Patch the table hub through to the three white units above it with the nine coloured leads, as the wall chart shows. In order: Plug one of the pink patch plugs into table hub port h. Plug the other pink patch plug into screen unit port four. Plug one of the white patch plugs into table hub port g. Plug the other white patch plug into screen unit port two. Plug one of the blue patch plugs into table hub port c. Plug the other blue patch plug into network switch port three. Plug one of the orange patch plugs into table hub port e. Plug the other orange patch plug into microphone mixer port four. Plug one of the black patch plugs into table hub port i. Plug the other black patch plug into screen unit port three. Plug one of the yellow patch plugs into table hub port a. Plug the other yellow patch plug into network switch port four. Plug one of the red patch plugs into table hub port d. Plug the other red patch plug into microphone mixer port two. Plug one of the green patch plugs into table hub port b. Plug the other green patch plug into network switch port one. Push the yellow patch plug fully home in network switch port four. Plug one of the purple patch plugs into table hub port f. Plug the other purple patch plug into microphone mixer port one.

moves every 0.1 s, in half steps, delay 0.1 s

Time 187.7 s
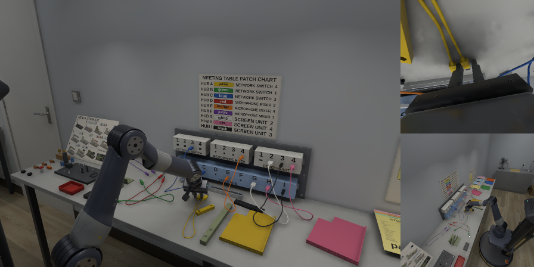C517 R495658504511585552402500521023e441558425

hold
R500500500500500500478
hold
hold
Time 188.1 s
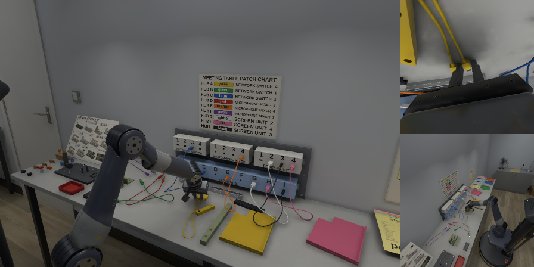C517 R495658503511585552402500521019e441558424

hold
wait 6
R500470496
R497440490
R489418490
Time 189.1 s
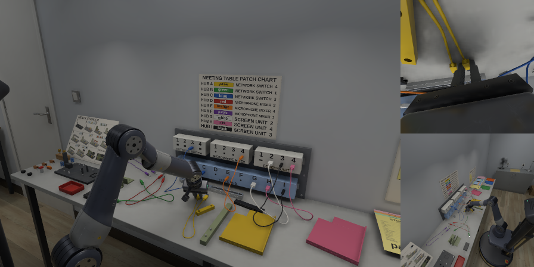C517 R495654502511585552402500521015e438556421

R477414493500502500500
R453418496500504500500
R429432498501506502500
R409454496501508502500
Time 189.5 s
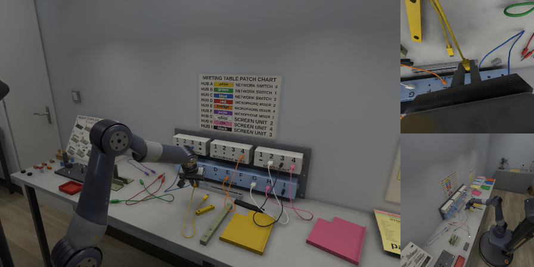C517 R488636501513585552403500523015e427549413

R400478492500508500500
R397492499500508500500
R398498512499510503500
R405500536499510503500
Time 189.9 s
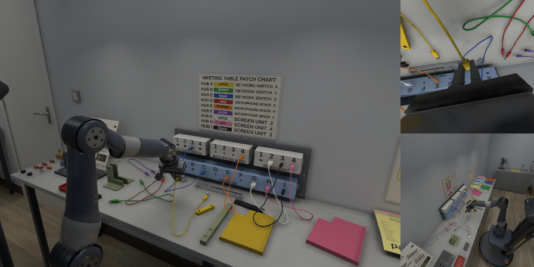C517 R469632501516584551404501529015e418546407

R417498559501510502500
R443500581501510502500
R470498593501510502500
R501500599501510502500
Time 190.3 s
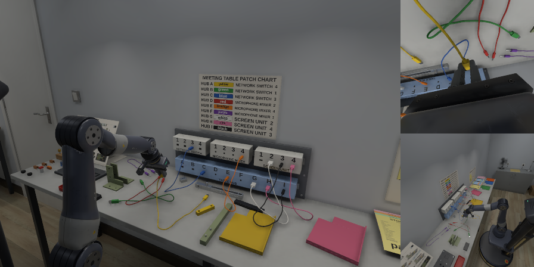C517 R451632516520585549407500537015e415548416

R525502599500510500500
R541512595502510499500
R544524588502508499500
R539538572502506499500
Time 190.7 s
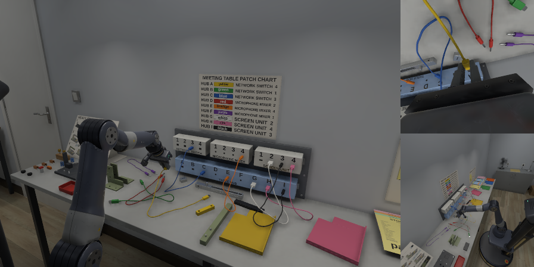C517 R457634537523585547410500544015e421557435

R532548558502504499500
R526544547
R522532536
R512514521
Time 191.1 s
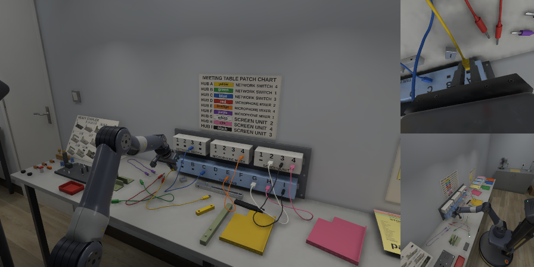C517 R463643549525585547411500546015e424564445

R505502504
hold
hold
hold
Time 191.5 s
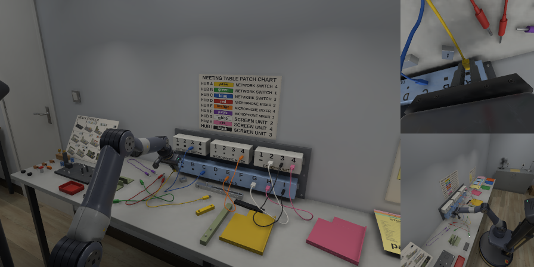C517 R464645552525585547411500546015e425567448

hold
hold
R500496496
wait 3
R507496503501502502500
R514494508499502503500
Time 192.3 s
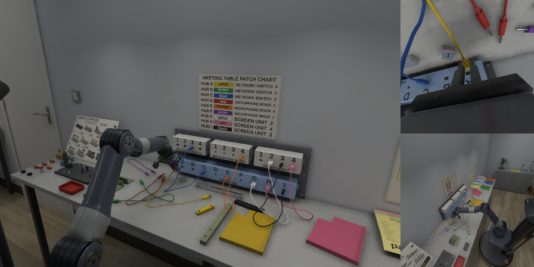C517 R464645552525585547411500546015e426567448

R517496509
R517496509500502500500
R513496506
R509500507
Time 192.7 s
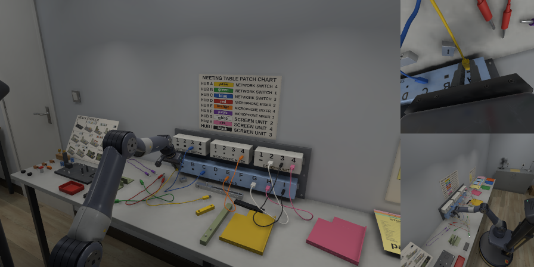C517 R468644554525585546412499548015e427569450

R506502506
R505502504
R503498505
R504498507
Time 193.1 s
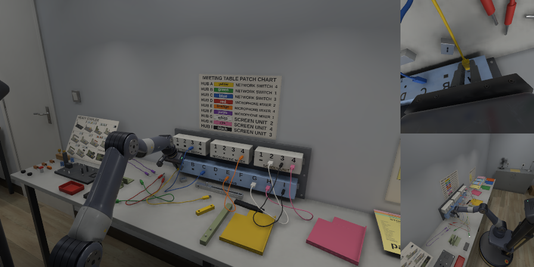C517 R469645555525585546412500548015e428571451

R507500512
R511500519
R513500522
R514500527
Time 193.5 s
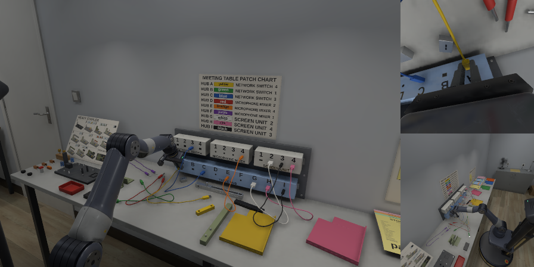C517 R470644557524586545412500548015e429573453

hold
R510500520
hold
hold
R505500509
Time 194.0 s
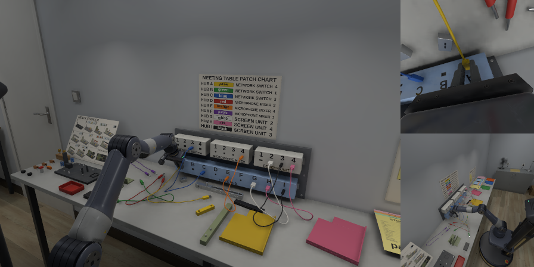C517 R470644558524586544412500548015e429575454

R499500498
R498500497
hold
hold
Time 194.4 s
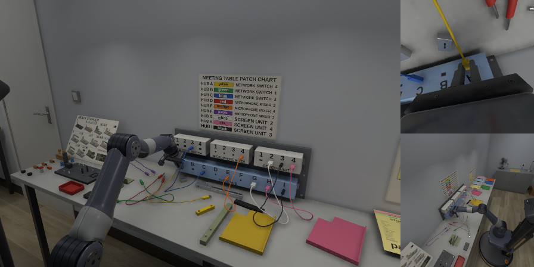C517 R470645558525585546412500548015e429573453

R500498500
R500498500500500500515
hold
R502500499
hold
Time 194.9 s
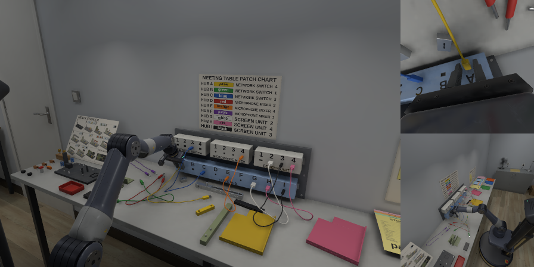C517 R470645558525585546412500548030e429573453

R500494496
R492476484
R486458469
R476450449
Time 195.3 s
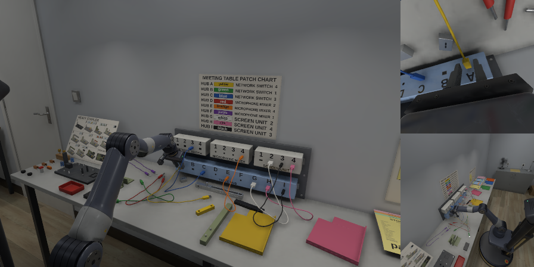C517 R469642556525585546412500548030e428572452

R467452429
R459452413
R459454401498502501500
R470456396498508501500
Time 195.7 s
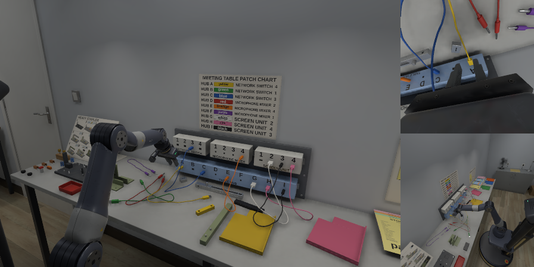C517 R461630537525585546412500548030e421556433

R488460395500512500500
R529470401500522500500
R570482411498532501500
R597492425498538501500
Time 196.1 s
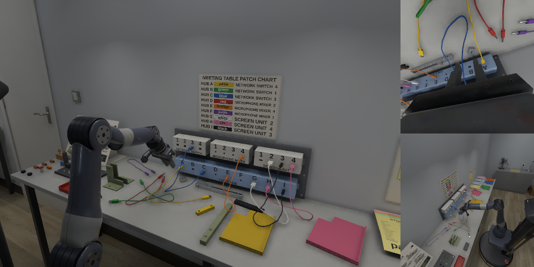C517 R466624516532585542421500562030e417549416

R609498437500540500500
R610508443500540500500
R608516447500538500500
R594532462500532500500
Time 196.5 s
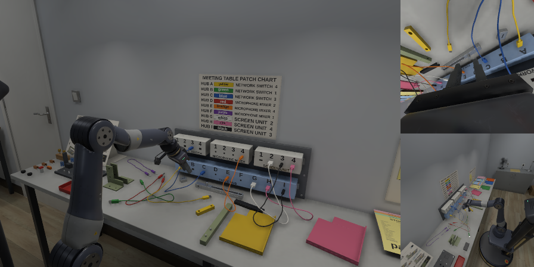C517 R489625503542585531442499582030e422549416

R574548479499524498500
R555564495499516498500
R541568506500512500500
R528560509500508500500
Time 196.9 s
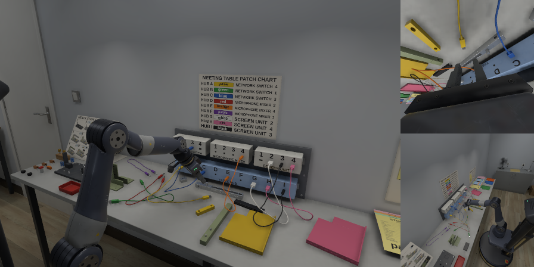C517 R502638501546585524454500589030e430554424

R520546507
R511524503
hold
R499498498
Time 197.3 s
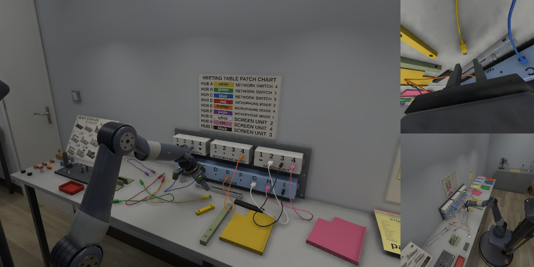C517 R505645502547585523456500590030e433556427

hold
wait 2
R496522498500510500500
R495546496500516500500
R496552498500514500500
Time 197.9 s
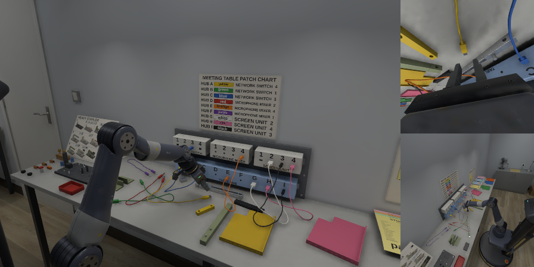C517 R505646502548585522458500591030e433557428

R497544499502508499500
R497534499
R499522498500502500500
R501510497
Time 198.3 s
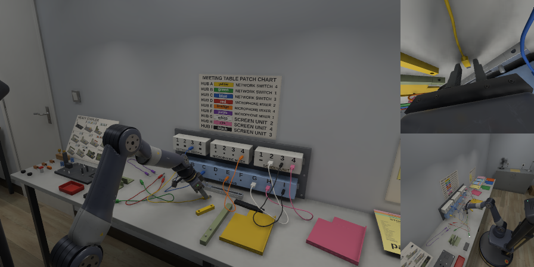C517 R504657502550585519465500594030e436560433

hold
hold
R499500498500500500470
hold
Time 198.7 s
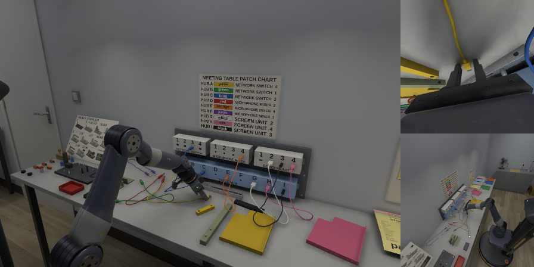C517 R504658502550585518465500594026e436560433

hold
hold
hold
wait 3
R496470498500498500500
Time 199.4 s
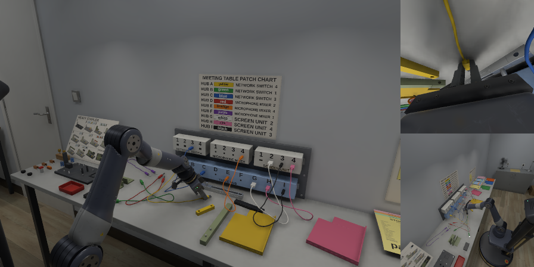C517 R504658502550585518465500594015e436560433

R492440498
R488422503500494500500
R487418513500488500500
R485414533500476500500
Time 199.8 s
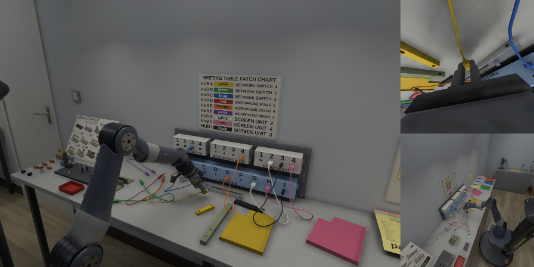C517 R502648502549585519463500593015e432557429

R480414552500466500500
R472418561500460500500
R466420565502456499500
R464424564502454499500
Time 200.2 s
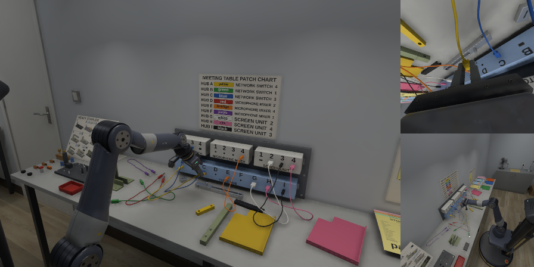C517 R498629512543585530443500582015e429555426

R462428565500454500500
R465442570500454500500
R475460571500460500500
R496482559500476500500
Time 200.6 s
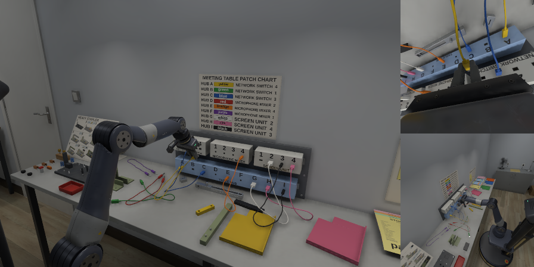C517 R490614528530585543418500557015e430556429

R512496547502490499500
R511502526502496499500
R504500507
hold
